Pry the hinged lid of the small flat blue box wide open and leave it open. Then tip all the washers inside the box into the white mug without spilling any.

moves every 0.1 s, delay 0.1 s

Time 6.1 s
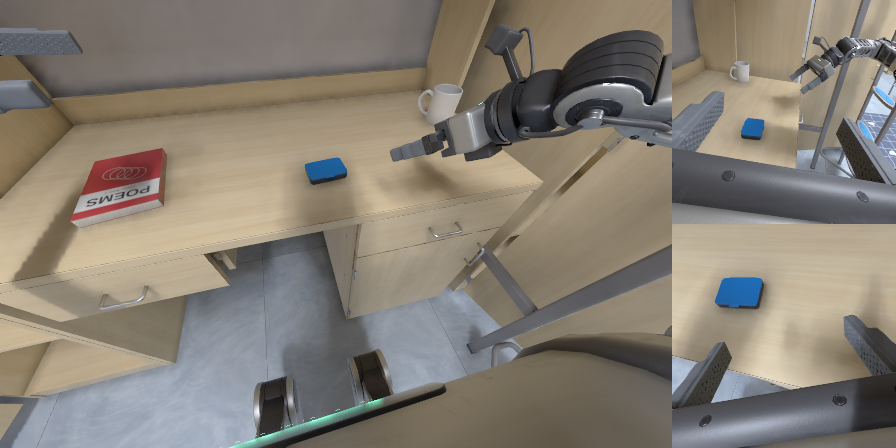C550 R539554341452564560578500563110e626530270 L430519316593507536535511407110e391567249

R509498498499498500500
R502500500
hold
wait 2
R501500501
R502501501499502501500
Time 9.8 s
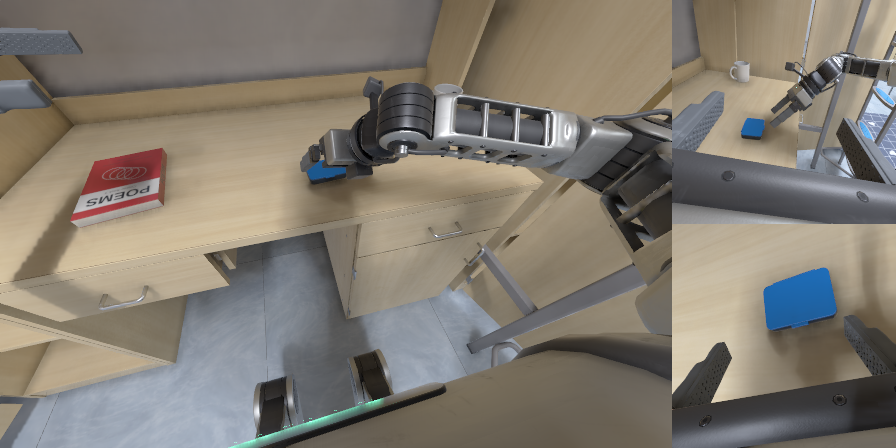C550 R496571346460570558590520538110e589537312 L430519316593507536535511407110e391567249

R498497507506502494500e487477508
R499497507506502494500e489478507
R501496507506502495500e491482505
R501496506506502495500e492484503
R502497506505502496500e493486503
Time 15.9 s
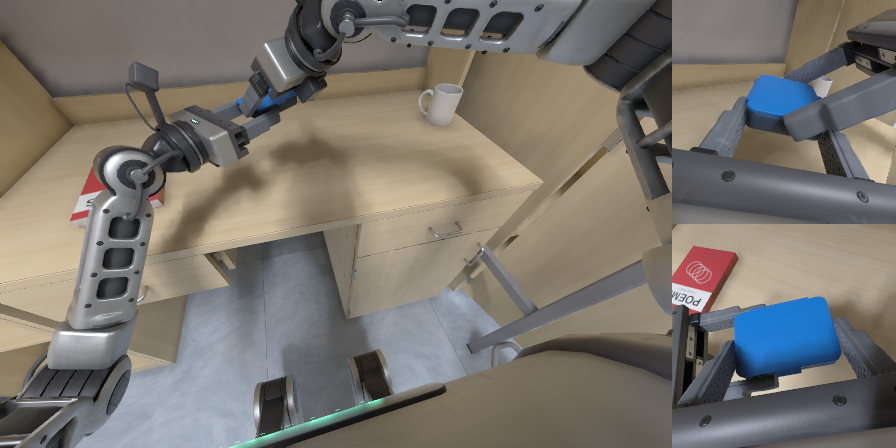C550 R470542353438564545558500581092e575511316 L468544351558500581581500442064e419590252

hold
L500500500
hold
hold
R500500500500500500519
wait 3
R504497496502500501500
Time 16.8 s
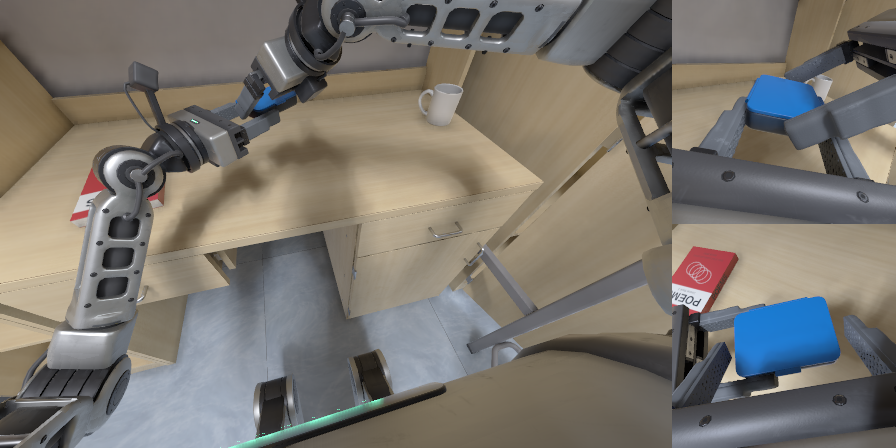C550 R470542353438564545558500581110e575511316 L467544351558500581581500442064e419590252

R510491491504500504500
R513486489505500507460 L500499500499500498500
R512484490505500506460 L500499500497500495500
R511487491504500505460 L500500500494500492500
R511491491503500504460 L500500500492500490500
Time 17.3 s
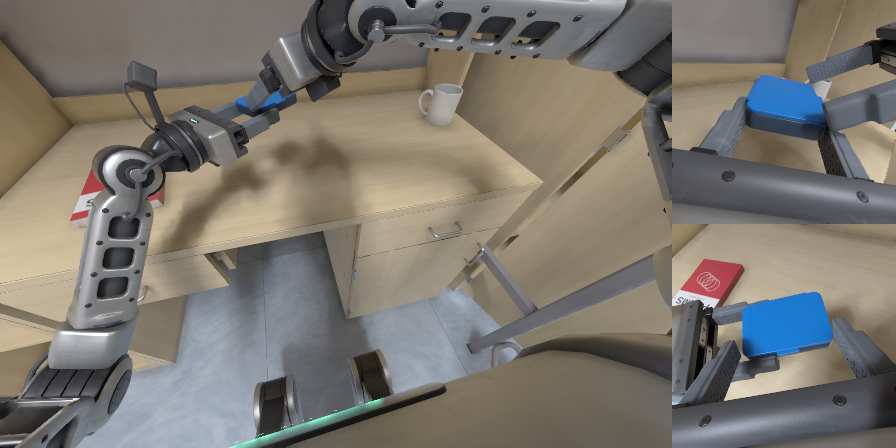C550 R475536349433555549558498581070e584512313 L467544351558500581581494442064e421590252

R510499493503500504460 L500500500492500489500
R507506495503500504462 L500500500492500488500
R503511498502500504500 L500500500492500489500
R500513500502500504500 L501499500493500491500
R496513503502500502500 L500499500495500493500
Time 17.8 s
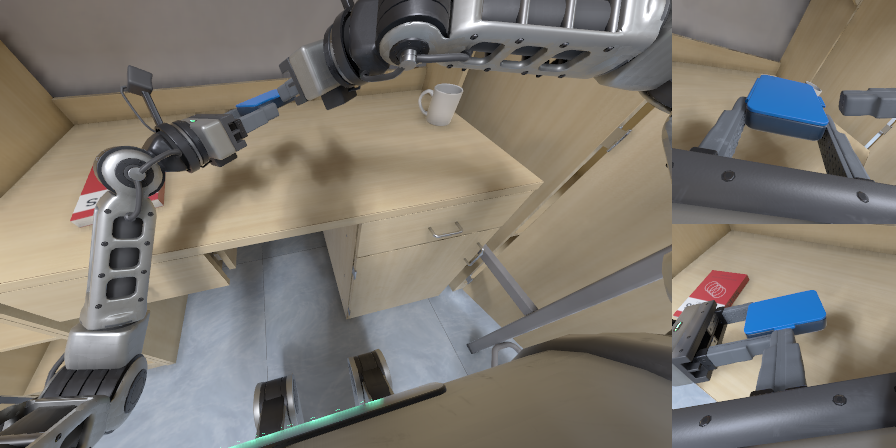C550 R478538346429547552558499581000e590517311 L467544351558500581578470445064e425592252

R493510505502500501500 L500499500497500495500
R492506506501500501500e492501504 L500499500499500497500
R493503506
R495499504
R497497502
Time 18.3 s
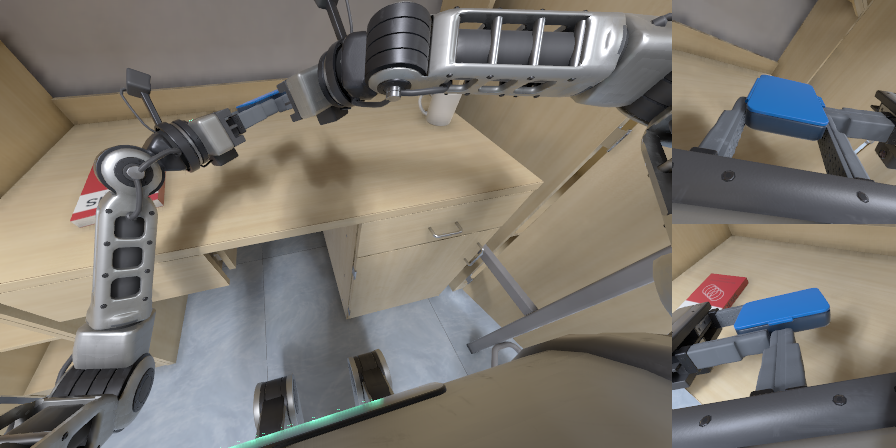C550 R475541348428545553558499581000e587519313 L467544351558500582576463446064e426592252

R497495502
R497494502
R497494502
R497492502
R496491503
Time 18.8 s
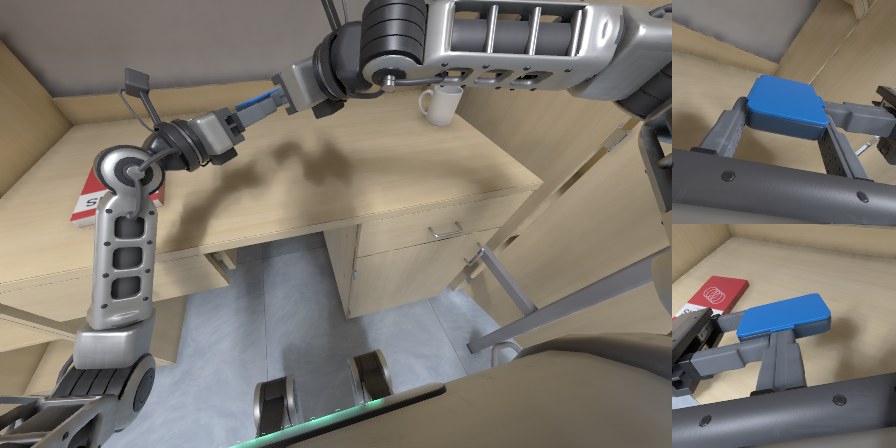C550 R474539349428546552558499581000e586517313 L467544351557499582576462447064e426592252

R496490503
R495489505
R493491505500500500500 L502503498501501503500
R490492506499500499500 L500499499503500504500
R488492508498500498500 L500499500505500506500
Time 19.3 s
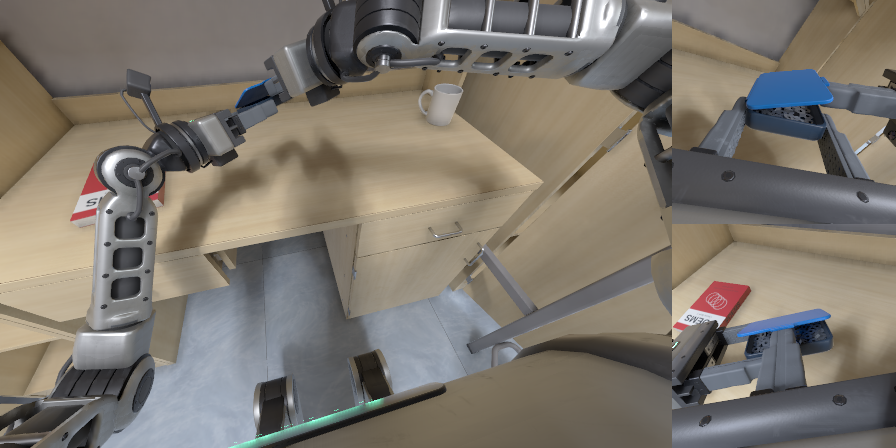C550 R472535351428546552558499581000e582515314 L467544350558500582576465446064e426592252

R486492511498500497500 L500500501507500509500
R485493512498500496500 L500500500508500510500
R485494511497500496500 L500500500508500511500
R486496510497500496500 L500499499508500511500
R488497509498500496500e482491502 L500500500507500510500
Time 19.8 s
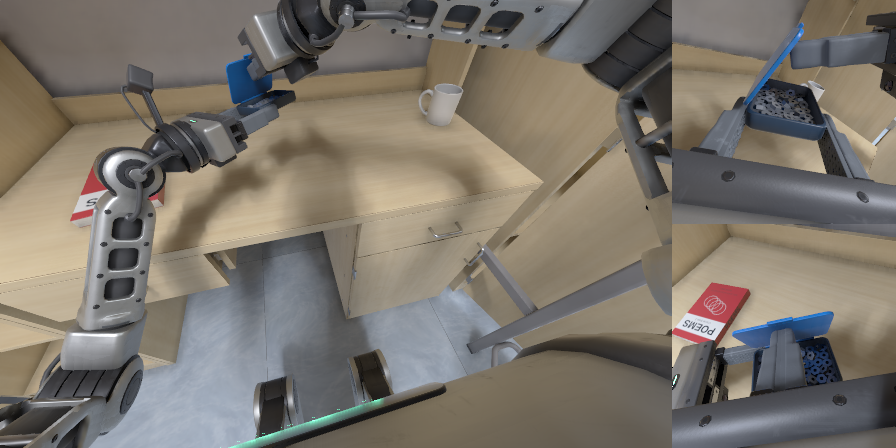C550 R464531356431552550558499581000e572510317 L468544351558500581581485443064e421590252

R490499508498500497500e484491501 L499499500507500509500
R491500507498500498500e488495501 L500500500505500507500
R493502505e490500502
R495503504
R496502502
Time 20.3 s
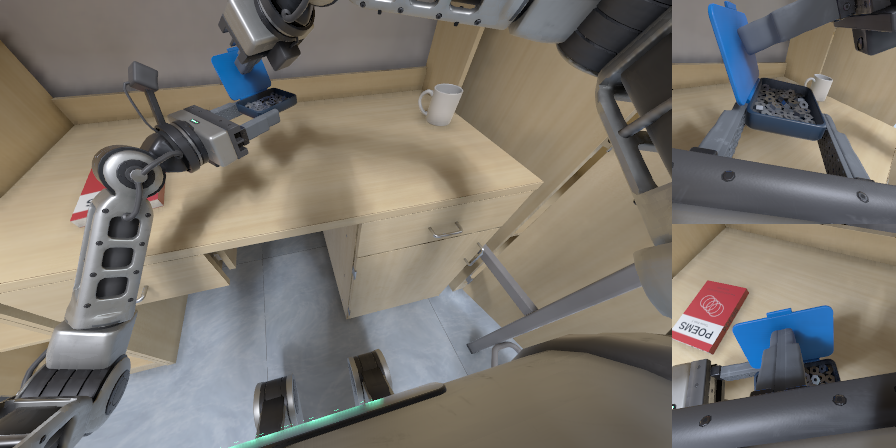C550 R459532360433557548558499582000e565508317 L467544351558500582582500442064e419589252

R498501501 L500499500501500500500
hold
R500500501
hold
R500500500
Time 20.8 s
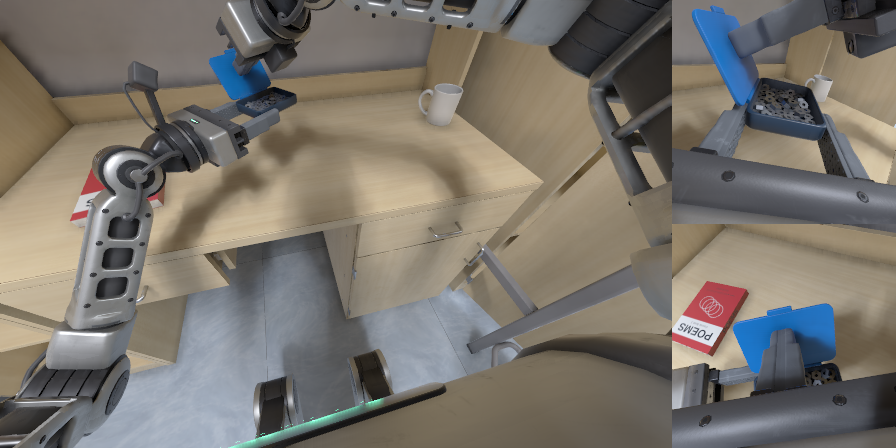C550 R458532360433557548558499581000e565509318 L467544351558500582582501442064e419589252

hold
R506500496500500500540
R516501489500500500540
R521503485500500500540
R519507486500500500540
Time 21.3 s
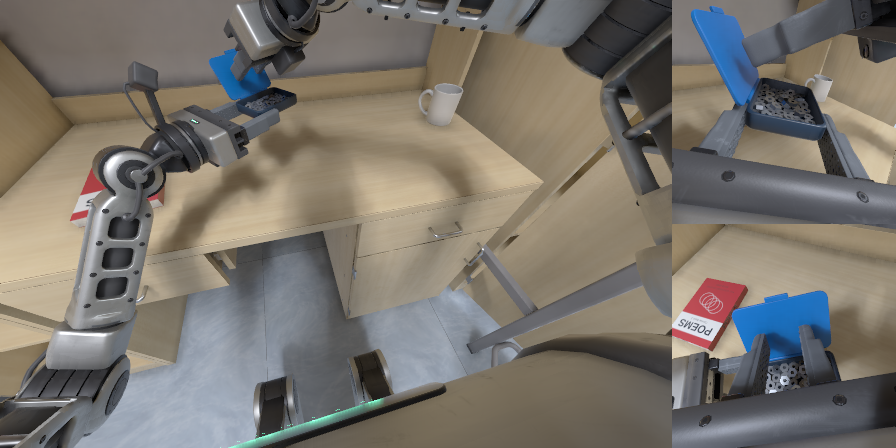C550 R464532357433557548558499582040e571509317 L467544351558500581581501442064e419589252

R513511490500500500540
R509515494500500500540
R505515497500500500530
R502515499
R500512500
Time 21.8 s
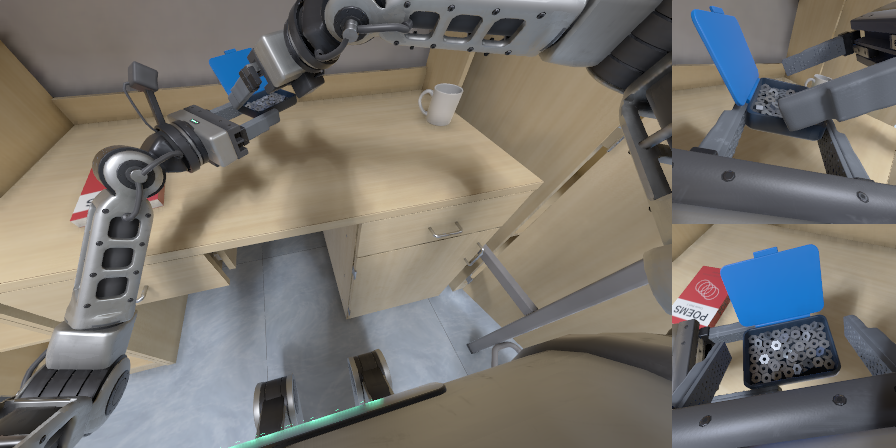C550 R468539354433556549558499581110e576512316 L467544351558500582582501442064e419589252

R500509500
R500505500500500500460
R500503500500500500460
R500501500500500500460
R500500500500500500490
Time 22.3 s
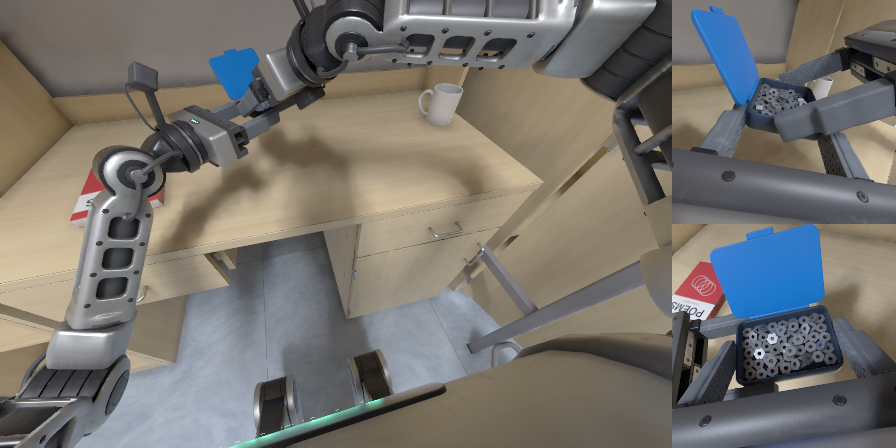C550 R468542354433556549558499581092e576514316 L467544351558500582582501442064e419589252

R500500500500500500490 L500499500500500500524
R500500500500500500490
L500500500
hold
L496501495
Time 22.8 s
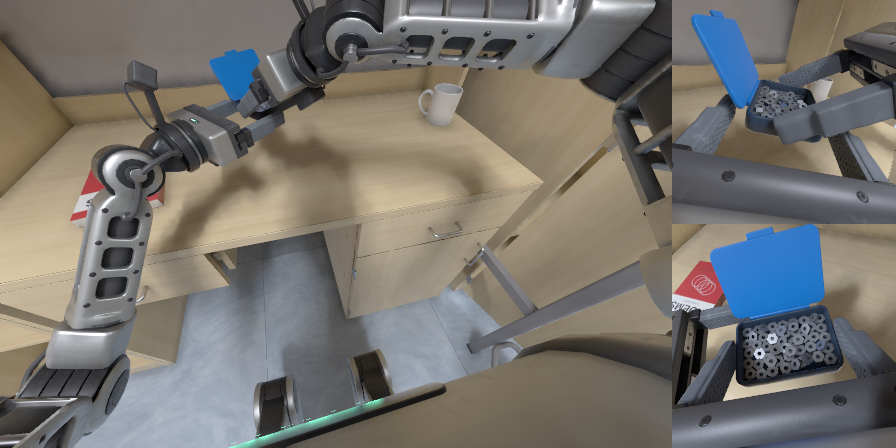C550 R468542354433557548558499581092e576514316 L467544351558500582582501442088e419589252

L488500486
R507500504500502499500 L482500477
R521501511500504497500 L479500472
R536503520501507496500e520497492 L480501472
R546505525501509495500e525497489 L482500475
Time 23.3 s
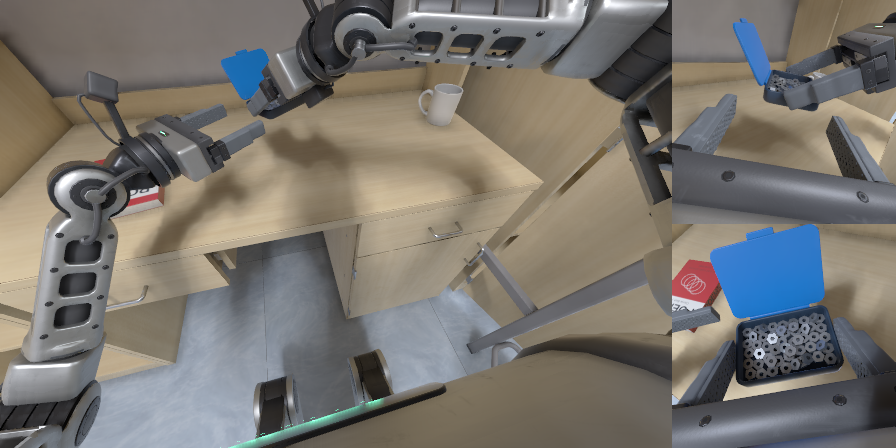C550 R476543358438559552562496578092e581514315 L459544339558500582582501442088e412591241

R551506528501511493500e524499489 L488500483
R553506528501511493500e522501489 L495500492
R553505529501511493500e522503489
R554506529500511493500e520503489
R553506529501511494500e517503490
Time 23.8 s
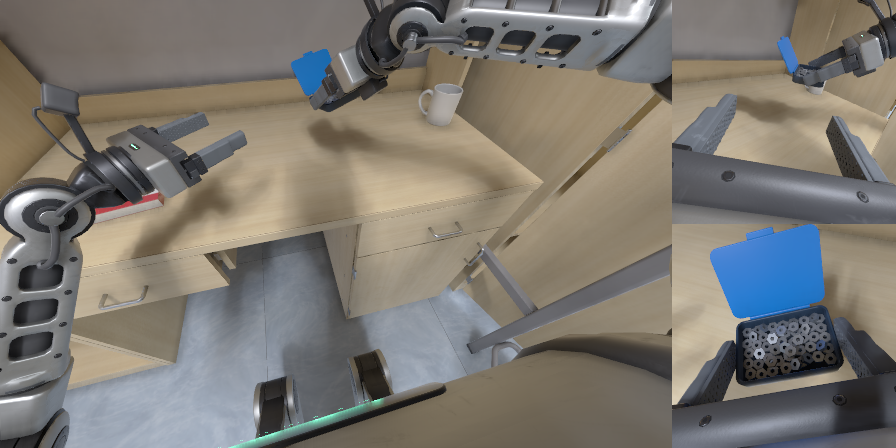C550 R504546374457564564575486564092e593514309 L456544334558500582582501442088e409590236

R553506529501511494500e514502491
R553505529501511493500e512502492
R553505528501511493500e510502493
R552505527501510493500e508504495
R552506528501510493500e506503496
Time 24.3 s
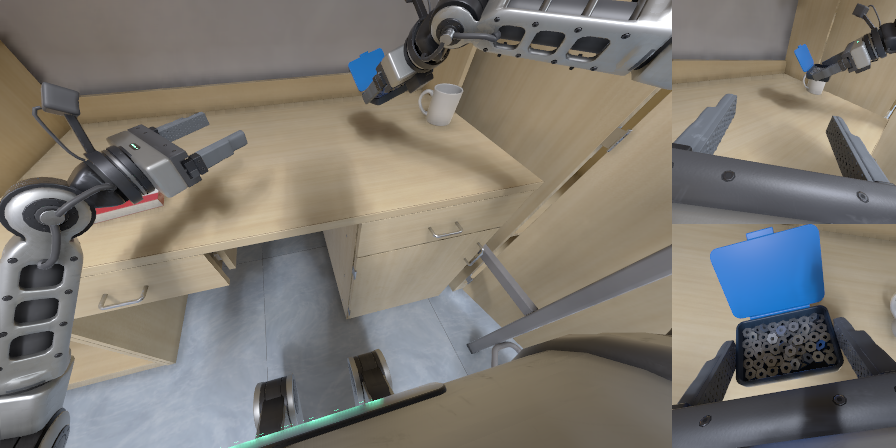C550 R531549390479567571584475548092e599516305 L456544334558500582582501442088e409590236

R548505526501510494500e504502497
R542504522501509495500e502502499
R534502518501507496500e501500499
R527502515501506497500e499501501
R518501510501504498500
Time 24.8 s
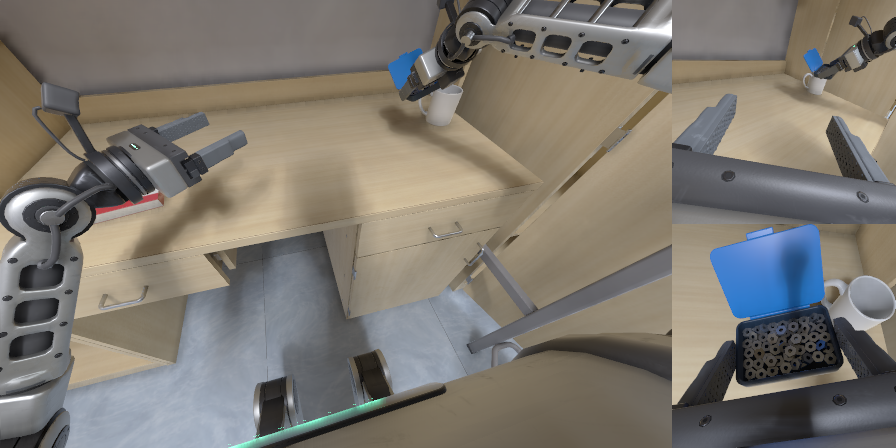C550 R552552402496567574588467534092e600516305 L456544334558500582582501442088e409590236

hold
R501499500500500499500
hold
R499500500500500500500
hold
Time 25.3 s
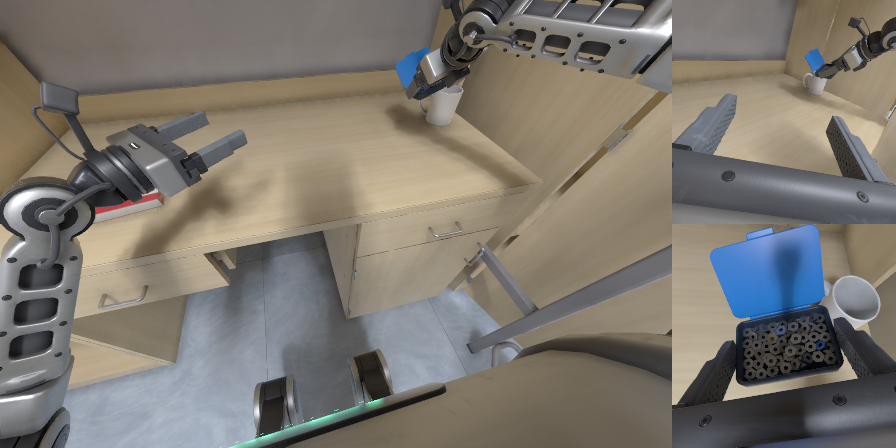C550 R554552403498567574588466533092e600516305 L456544334558500582582501442088e409590236

hold
R500499500
R502499501
R511498507500499498500
R522498515499499495500
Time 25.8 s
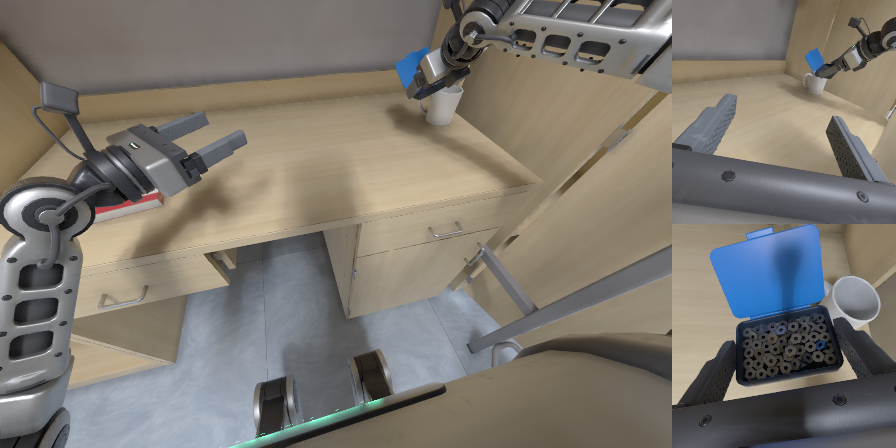C550 R556552404498567574587465534092e600517305 L456544334558500582582501442088e409590236

R532497521498499493500
R537496525498499492500
R540495526499498491500
R540496527499497490500
R536497525499494487500
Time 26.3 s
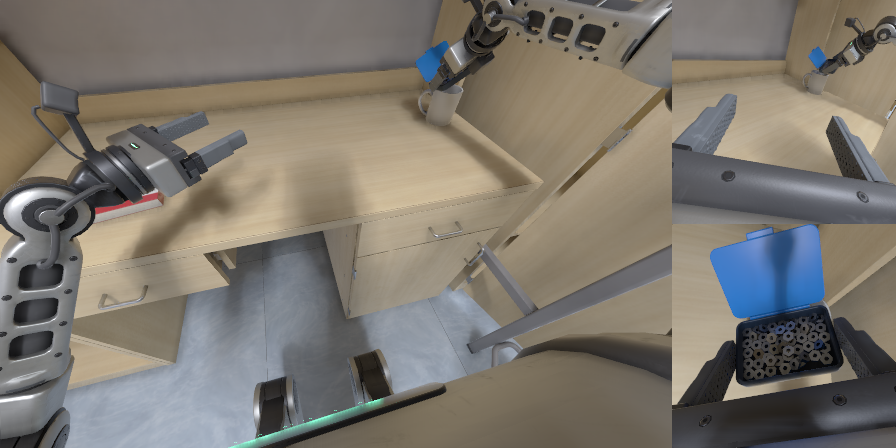C550 R575550417506569572580454538092e594517309 L456544334558500582582501442088e409590236

R529498524499491485500
R517500517499488485500
R507501511499487486500
R501502507499487488500
R500502506499488488500
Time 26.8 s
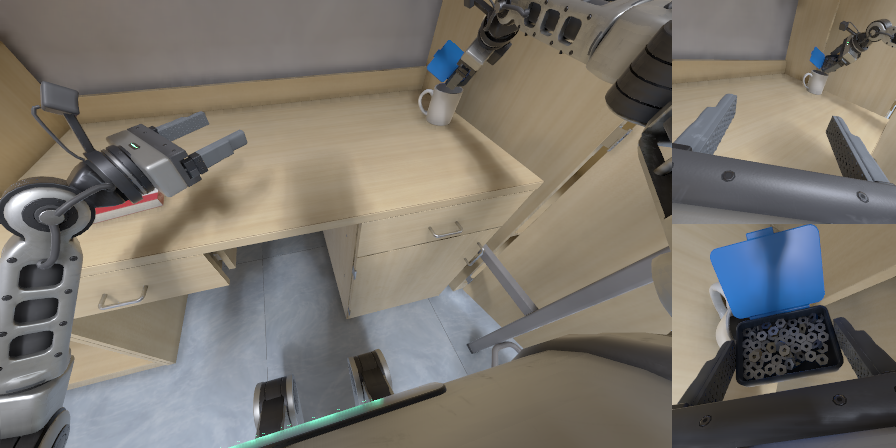C550 R583550426508568573556437553092e585519314 L456544334558500582582501442088e409590236

R502501509501484484500
R503497513505480480500
R503495514509481480500
R503496514511483481500
R503495513511485482500
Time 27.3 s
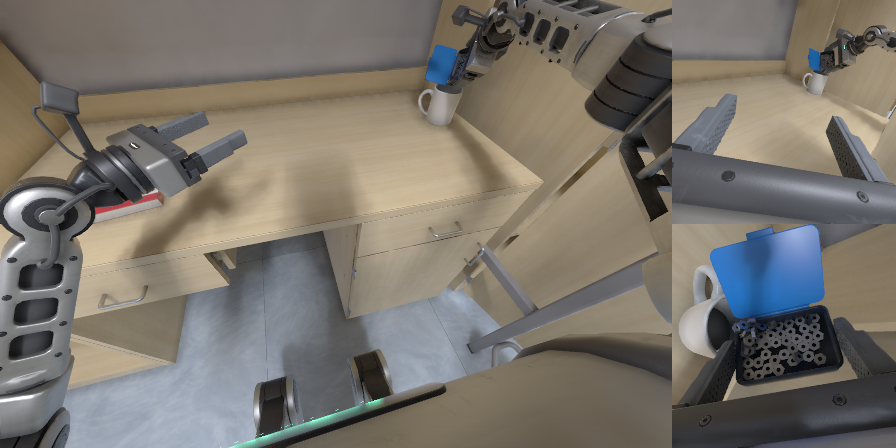C550 R585550432505557582515418556092e584522315 L456544334558500582582501442088e409590236

R501494512511487483500
R499493509510490486500
R499493505508492489500
R499495501506494491500
R500495500505496493500
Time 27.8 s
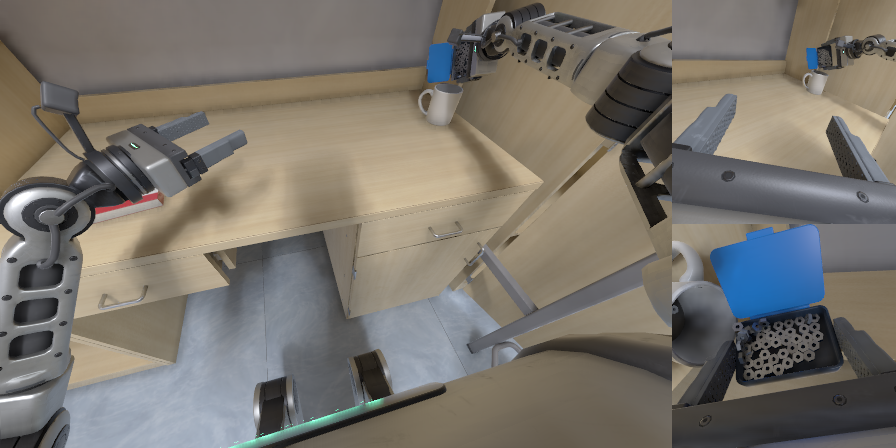C550 R585547436502541591484410541092e587525314 L456544334558500582582501442088e409590236

R499496499505497495500
R499497499504497495500
R499498499503497495500
R499497499503498496500
R498497499503498496500
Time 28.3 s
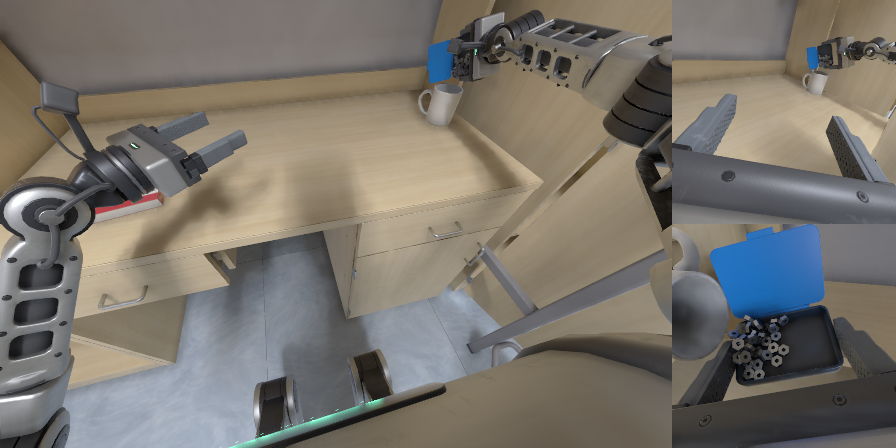C550 R584545436500534594474409533092e590525312 L456544334558500582582501442088e409590236

R498497499503497496500
R498498499503497495500
R499498498504498495500e505496498
R497498498504498496500
R497496498503498496500
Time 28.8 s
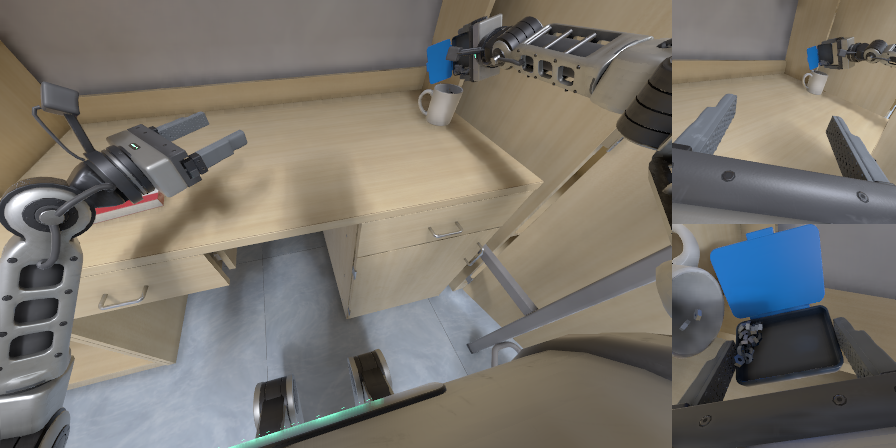C550 R583544435499528596465410526092e593524311 L456544334558500582582501442088e409591236

R498497499503498495500
R498496499504497494500
R498496498505497494500
R497496497506497493500
R495496497506497491500
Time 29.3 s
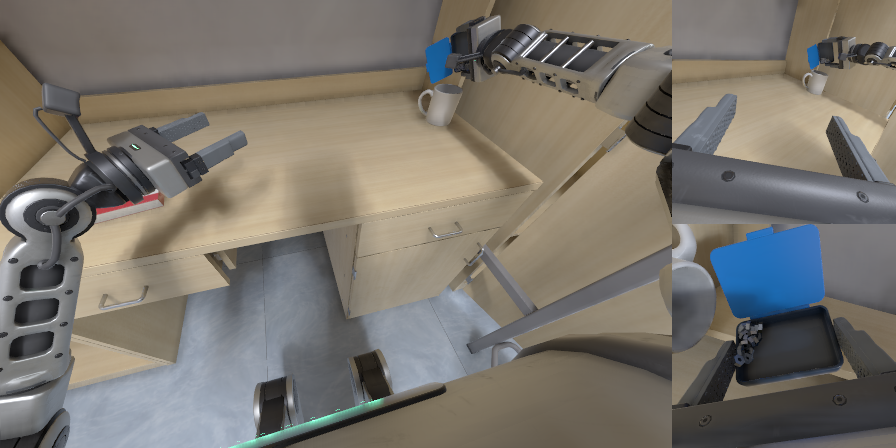C550 R582542434497520598455412517092e596526309 L456544334558500582582501442088e409591236

R495496497507496490500
R494495497508496490500
R493495497509496490500e504524496
R492495498509497491500e500533496
R495498498508498493500e495539498
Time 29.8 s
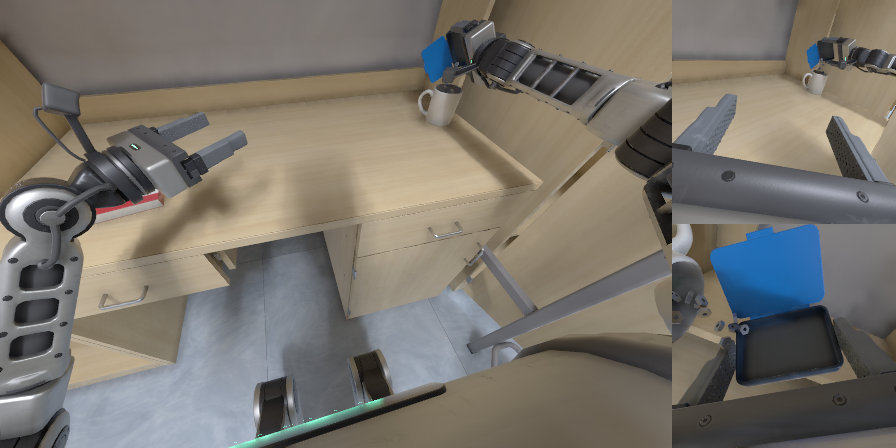C550 R578539432493507599439421501091e598537307 L456544334558500582582501442088e409590236

R497500499507499496500e491538498
R500500499507500497500
R499500499507499497500
R499500498507499497500
R496501498511499494500
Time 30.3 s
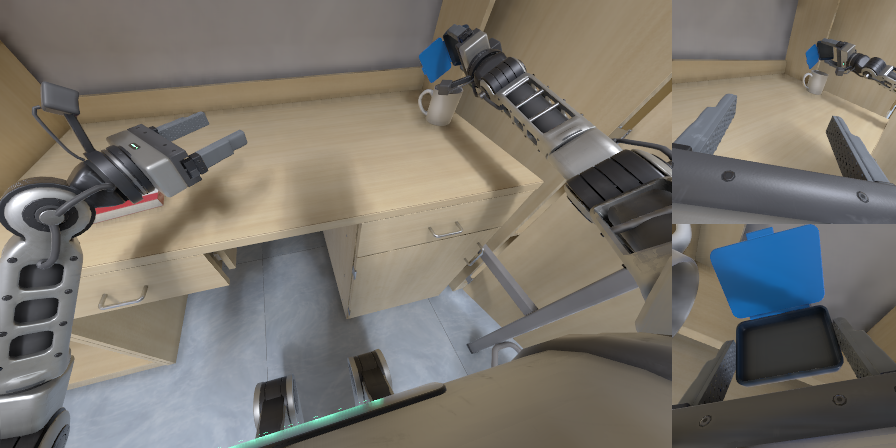C550 R577540431491495599434426490091e593553306 L456544334558500582582501442088e409590236

R494503498515499491500
R496504497517500489500
R497501496516501489500
R497501497510501492500
hold
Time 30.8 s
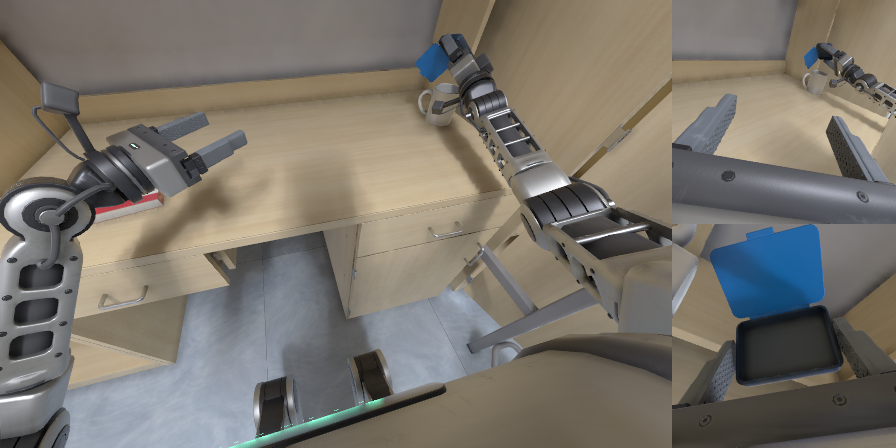C550 R575541430488472595423442473091e584564305 L456544334558500582582501442088e409590236

hold
hold
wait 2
R501499501
hold
R500499500
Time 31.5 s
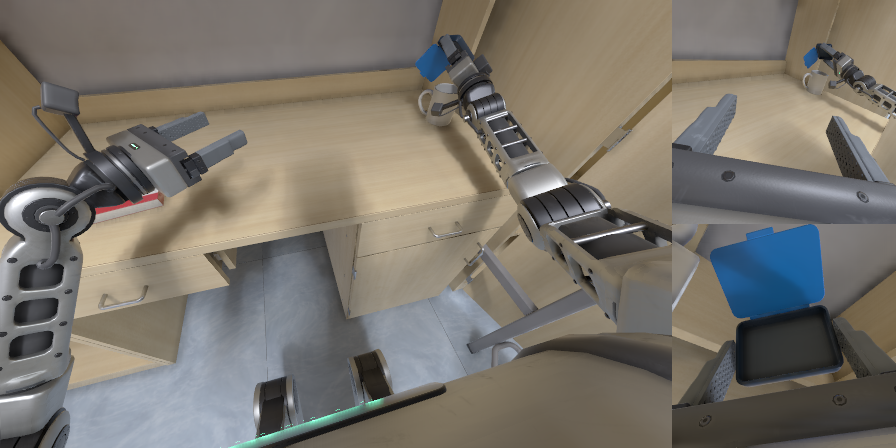C550 R575541430488472595423443473091e584564306 L456544334558500582582501442088e409590236

hold
hold
R498496499493501505500
R495492496484502511500e501504497
R492490493477502516500e490507500
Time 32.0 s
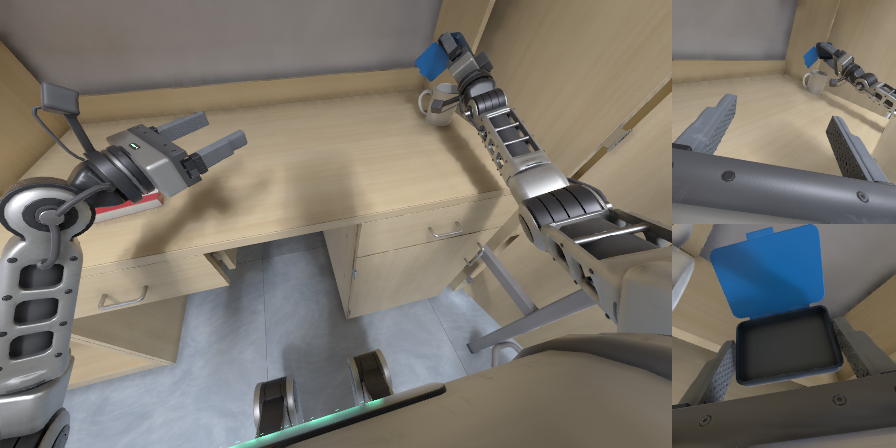C550 R575539429491481598427435481091e585565305 L456544334558500582582501442088e409590236

R488492491475502519500e480504508
R484495488475504522500
R481496485476507524500e486492511
R479499484479509524500e506482508
R479500483482511523500e511479507
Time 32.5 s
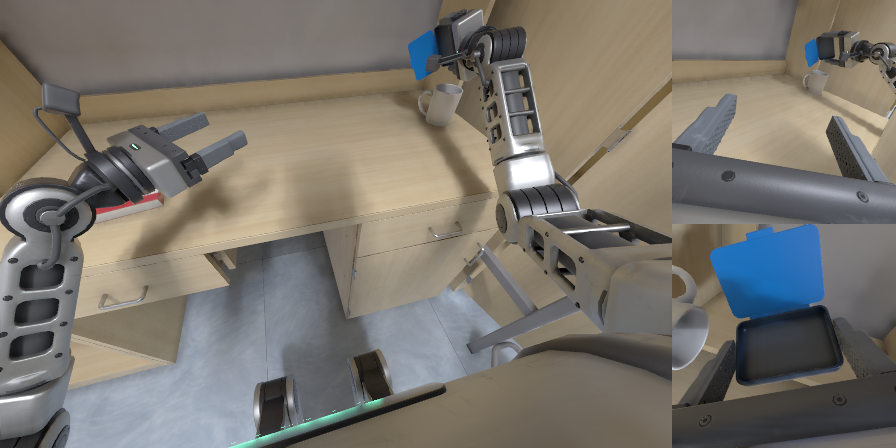C550 R566536422499522597458411520091e578563309 L456544334558500582582500442088e409590236

R475502480483512523500e503481508
R469501477483514525500e495481510
R463504472484515527500e493484509
R458511467486514529500e494490507
R454519464488514530500e498497502
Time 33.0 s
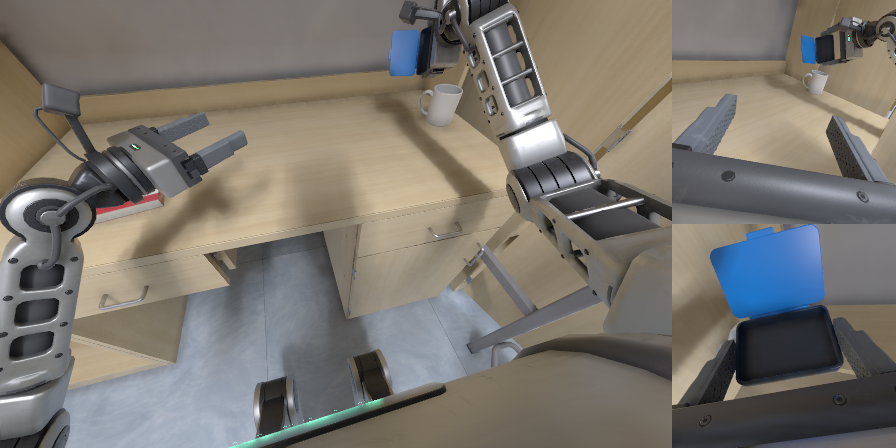C550 R549538408504551586509414550091e577555313 L456544334558500582582501442088e409591236

R452524463490514531500e503500499
R451527462492513530500e506502497
R451529462493512530500e506504496
R451530462494511529500e500511495
R452531462495511529500e497516494
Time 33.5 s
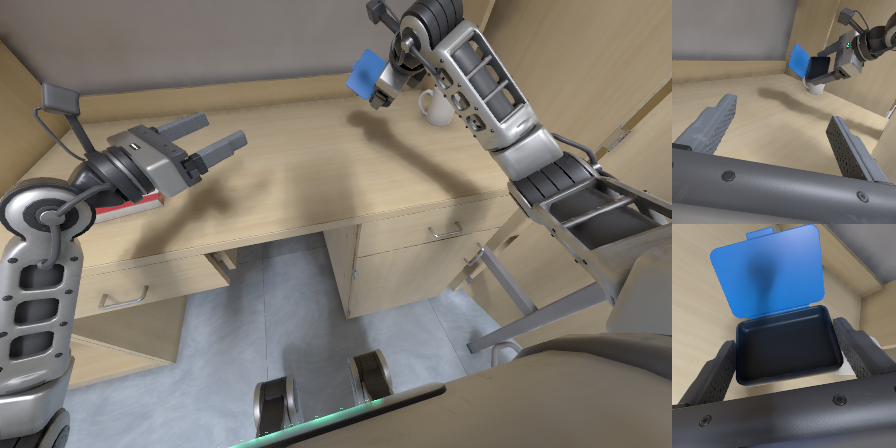C550 R523552388492562578562442553091e579557312 L456544334558500582582501442088e409591236

R452532462495512528500e491523493
R453531463496512528500e489523493
R455531464496511527500e489522491
R458530466496511526500e491519492
R465530471496509522500e495513493
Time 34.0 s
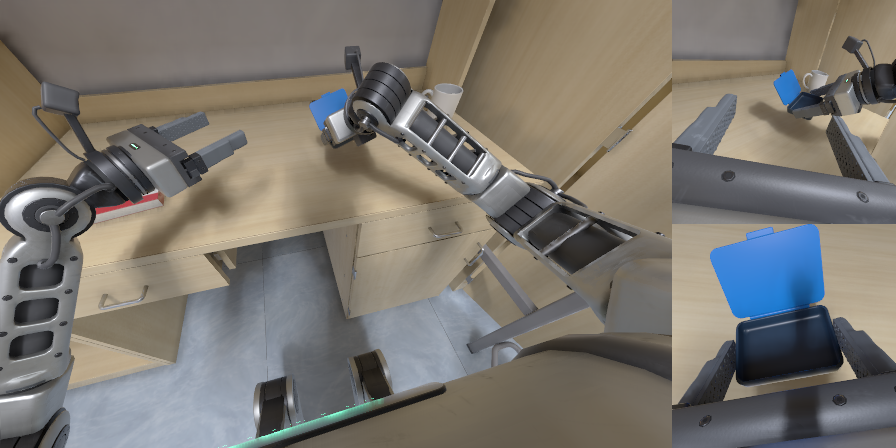C550 R500568368477561576590484540091e574568308 L456544334558500582582501442088e409590236

R474532479498506516500e503504496
R486531488499503509500e510492501
R495527496e513485505
R500521500e510484506
R501515501e507487505
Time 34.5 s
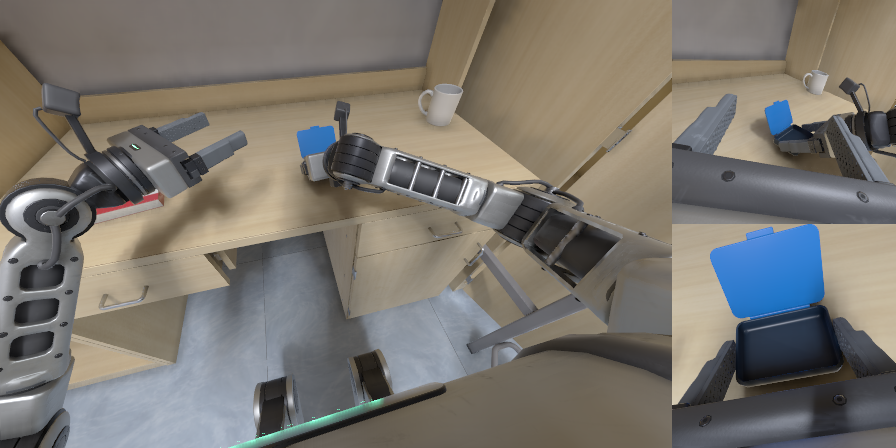C550 R492583362472559576594499535091e577565308 L456544334558500582582501442088e409591236

R501509500e504492503
R501504500499500500500e502497501
hold
hold
R501504500498501500519
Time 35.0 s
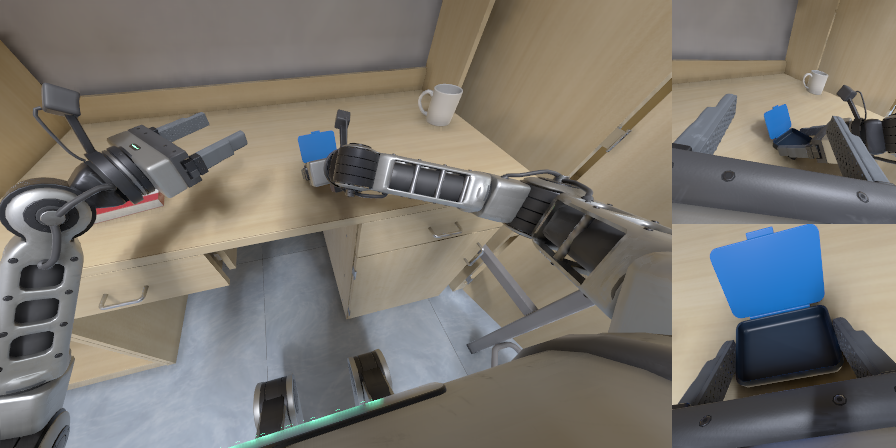C550 R492584362472558577594499535091e578562309 L456544334558500582582501442088e409591236

hold
hold
hold
R500500498
R502493491
R504484485
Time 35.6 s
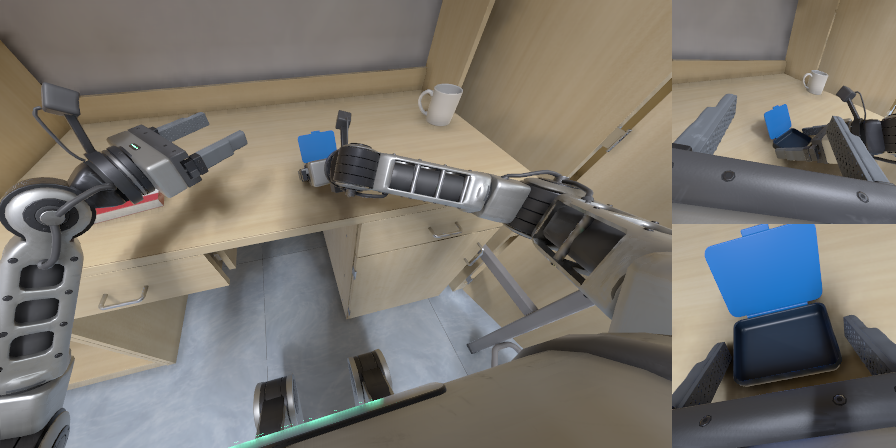C550 R493585361473559576594500534110e579562309 L456544334558500582582501442088e409590236

R506475484
R505471486
R504470489
R503473492
R502478494
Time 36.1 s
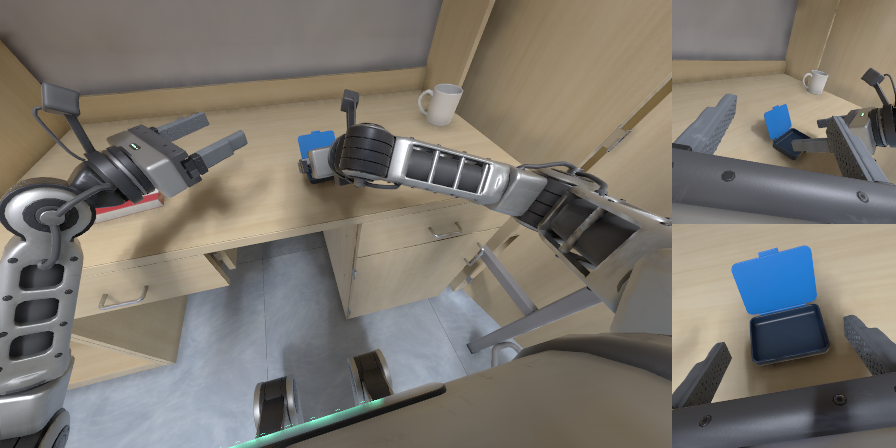C550 R495571354473559576594499534110e580558311 L456544334558500582582501442088e409590236

R501483496
R500490498
Re501495502
R500500500
hold
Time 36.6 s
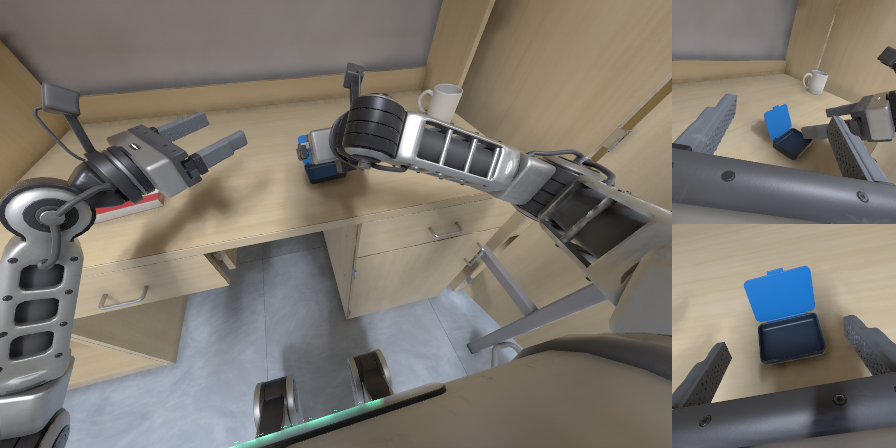C550 R496565353473559576594499534110e580555312 L456544334558500582582501442088e409590236

hold
hold
R500501500
hold
R500501500
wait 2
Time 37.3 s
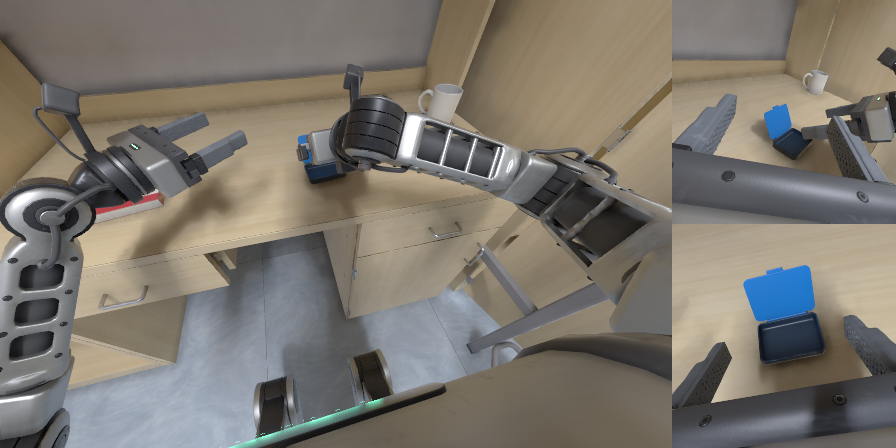C550 R496566353473559576594499534110e580555312 L456544334558500582582501442088e409590236

hold
hold
hold
hold
hold
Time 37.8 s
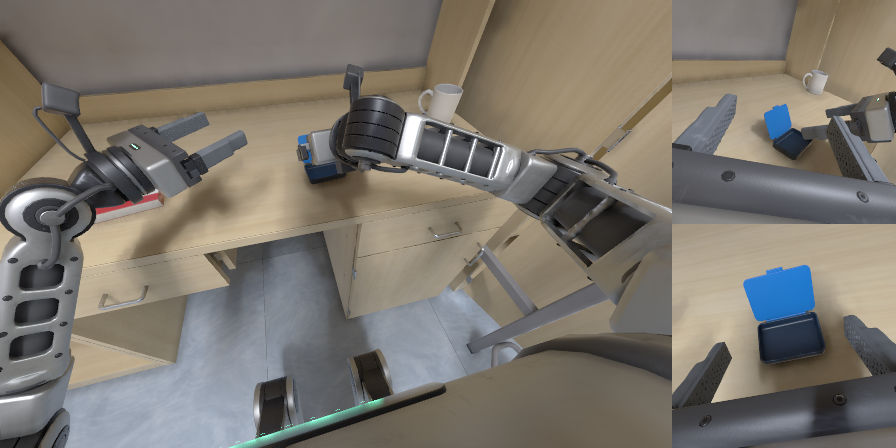C550 R496566353473559576594499534110e580555312 L456544334558500582582501442088e409590236

done
